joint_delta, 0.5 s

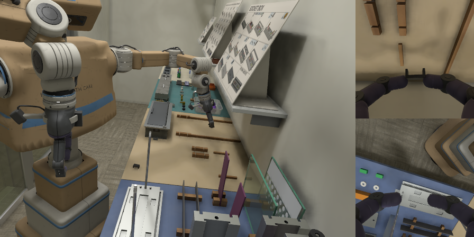R joints 142 30 -117 115 -73 38 35, 345 -237 281, 0 -1 -100, -71 70 -1, 33, tips 0 -25 130, 0 24 131. L joints 92 76 -87 104 -82 -18 60, 406 527 134, 33 20 -92, -55 84 -1, 19, tips 0 19 130, 0 -17 130. Torso joints 474. Base. Camera 757 -517 627, -42 81 -40, 85 51 12

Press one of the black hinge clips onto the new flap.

R500500500499500500499500t500500500i500500500 L499526475489522494480485t500495497i500509495 B500500500
